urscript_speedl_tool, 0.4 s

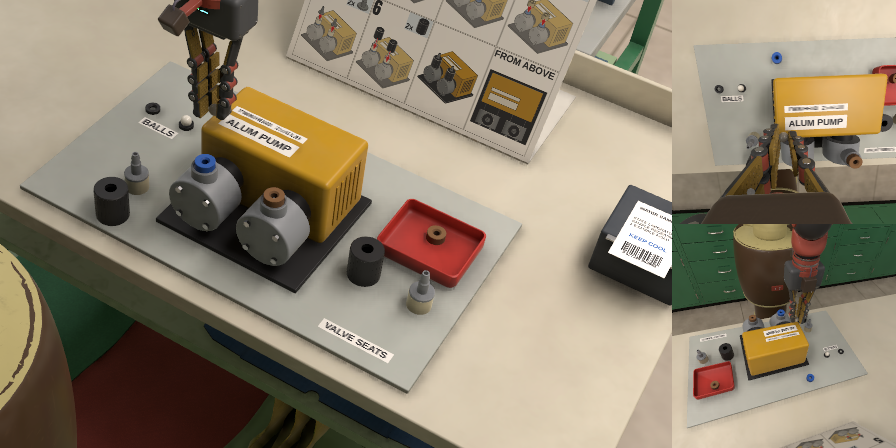R -73 914 1091, 1 100 -2, 86 -1 -51, 13. Camera 1880, 6 72 69, 100 -9 0

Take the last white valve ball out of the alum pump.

speedl(in_tool([0.105, -0.210, 0.061, 0.00, 0.00, 0.00]), a=5)
rq_move(240)
